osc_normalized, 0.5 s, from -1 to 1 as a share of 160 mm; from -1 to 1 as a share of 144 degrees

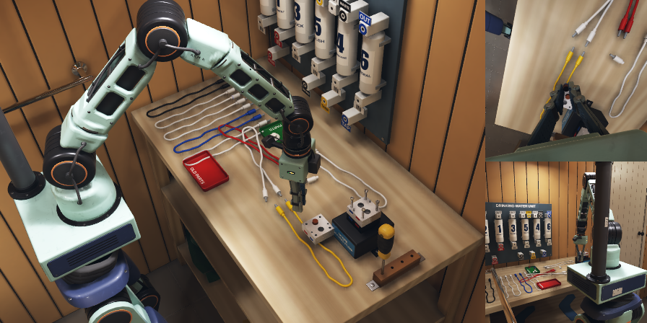R 484 -186 948, 0 0 -100, 79 61 0, 13. Base. Camera -32 -977 2037, 31 64 -70, 86 -50 -9

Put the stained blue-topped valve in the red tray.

[-0.247, 0.744, -0.056, 0.002, 0.000, 0.157, 1.00, 0.000, 0.000, 0.000]
